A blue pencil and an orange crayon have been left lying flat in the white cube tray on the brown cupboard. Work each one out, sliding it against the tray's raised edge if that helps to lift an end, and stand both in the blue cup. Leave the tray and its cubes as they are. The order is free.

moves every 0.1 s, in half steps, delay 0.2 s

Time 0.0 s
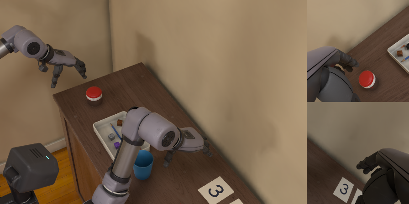C547 R527750434500600502581499558096t515488623i526605624m505606625r484606622l460602603e467764389 L429769529500600500414500449096t515512623i526395624m505394625r484394622l460398603e342747481

hold
R500498500 L500498500
R500492500e500492500 L500492500e500492500
R500484500e501486501 L500484500e500484500
R500474500e501478501 L500476500e500474500
R501468501e501468501 L500468500e500468500
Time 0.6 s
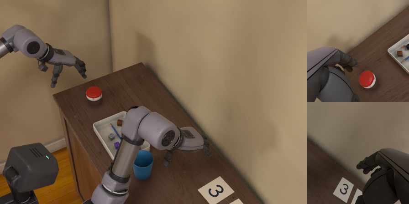C547 R526749434500600502581499558096t515488623i526605624m505606625r484606622l460602603e466763388 L429768529500600500414500449096t515512623i526395624m505394625r484394622l460398603e342746481

R500462500e501462501 L500462500e500460500
R500454500e496448496 L500454500e501456499
R500446500e484430487 L500446500e504452499
R500444500e479422484 L500446500e504452499
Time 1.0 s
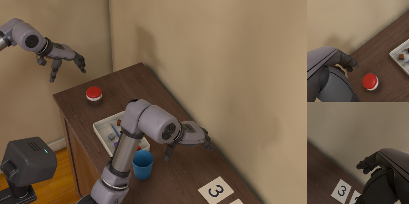C547 R526742434500600502581499558096t515488623i526605624m505606625r484606622l460602603e467757389 L429761529500600500414500449096t515512623i526395624m505394625r484394622l460398603e342740481

R500450500e482432487 L500450500e504454499
R500458500e500456500 L500458500e500458500
R501460501e504462501 L500460500e500460500
R501458501e499456499 L500458500e500458500
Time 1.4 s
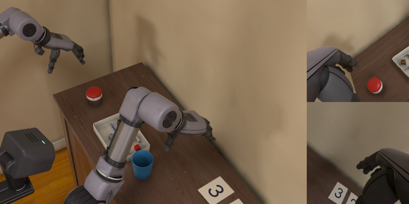C547 R526731434500600502581499558096t515488623i526605624m505606625r484606622l460602603e463743386 L429750529500600500414500449096t515512623i526395624m505394625r484394622l460398603e343730480

R500454500e500456500 L500456500e500456500
R500456500e501458501 L500458500e500456500
R500454500e494448497 L500454500e500456500
R500456500e499454499 L500456500e500456500
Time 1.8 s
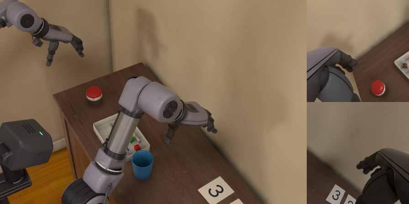C547 R527722434500600502581499558096t515488623i526605624m505606625r484606622l460602603e463735386 L429742529500600500414500449096t515512623i526395624m505394625r484394622l460398603e343722480

R500460500e506464503 L500460500e499458501
R501460501e507468504 L500460500e499458501
R500454500e499452499 L500456500e500456500
R500456500e500456500 L500456500e500456500
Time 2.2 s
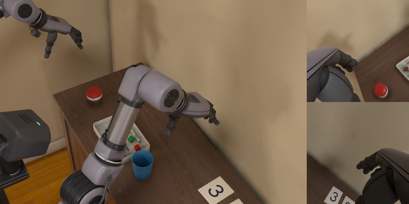C547 R527714434500600502581499558096t515488623i526605624m505606625r484606622l460602603e463726386 L429733529500600500414500449096t515512623i526395624m505394625r484394622l460398603e343713480

R500458500e501460501 L500458500e500458500
R501460501e506464503 L500458500e500458500
R500454500e499452499 L500454500e500456500
R500456500e501458501 L500458500e500456500
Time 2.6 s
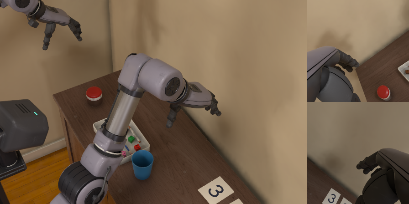C547 R527705434500600502581499558096t515488623i526605624m505606625r484606622l460602603e463717386 L429724529500600500414500449096t515512623i526395624m505394625r484394622l460398603e343704480

R499454499e499454499 L500456500e500456500
R500458500e501460501 L500458500e500458500
R500458500e497454497 L500456500e500458500
R500456500e494448497 L500456500e500456500
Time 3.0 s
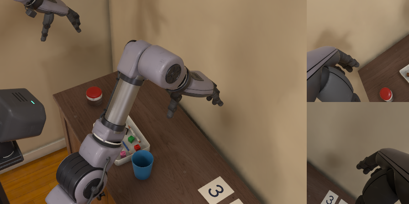C547 R526696434500600502581499558096t515488623i526605624m505606625r484606622l460602603e464708386 L429715529500600500414500449096t515512623i526395624m505394625r484394622l460398603e343695480

R500456500e496452496 L500458500e500458500
R500456500e500458500 L500458500e500458500
R501460501e508468506 L500460500e499458501
R500456500e501458501 L500456500e500456500
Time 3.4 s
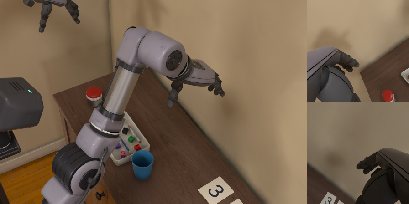C547 R526687434500600502581499558096t515488623i526605624m505606625r484606622l460602603e463698386 L429706529500600500414500449096t515512623i526395624m505394625r484394622l460398603e343686480

R500456500e501458501 L500456500e500456500
R500456500e504460501 L500456500e500456500
R503458500e504460501 L500458500e500456500
R500456500e508466506 L500456500e499456501
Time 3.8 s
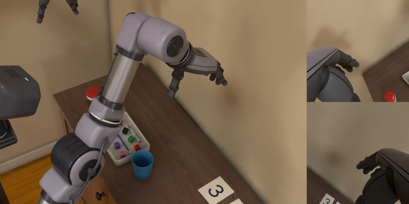C547 R526678434500600502581499558096t515488623i526605624m505606625r484606622l460602603e463690386 L429697529500600500414500449096t515512623i526395624m505394625r484394622l460398603e343677480

R500464500e518482513 L500462500e497458503
R500472500e521492516 L500470500e496464504
R500480500e510490507 L500480500e497476503
R500488500e501488501 L500488500e500486500
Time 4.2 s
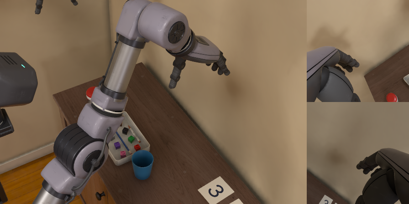C547 R527670434500600502581498558096t515488623i526605624m505606625r484606622l460602603e465684388 L429689529500600500414500449096t515512623i526395624m505394625r484394622l460398603e342668480

hold
R499498499
hold
hold
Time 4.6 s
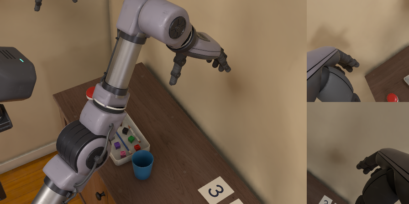C547 R527668434500600502581499558096t515488623i526605624m505606625r484606622l460602603e467683389 L429687529500600500414500449096t515512623i526395624m505394625r484394622l460398603e342665481

hold
B500498500
B500490500
B499476500
B499462500
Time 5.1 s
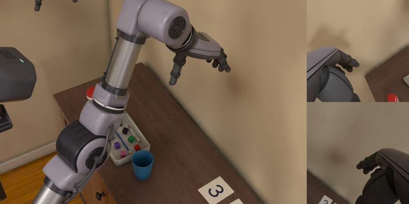C547 R527668434500600502581499558096t515488623i526605624m505606625r484606622l460602603e467682388 L429687529500600500414500449096t515512623i526395624m505394625r484394622l460398603e342665481

B499449500
B499441500
B498436500
B498435499
